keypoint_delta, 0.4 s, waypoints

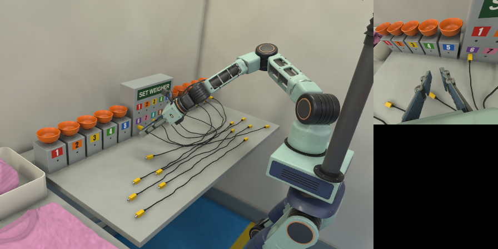R -104 592 1160, -70 70 10, 15 0 99, 28. Camera 1518, 5 42 90, 99 -11 0

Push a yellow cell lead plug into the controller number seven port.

R501504456527501425485502422
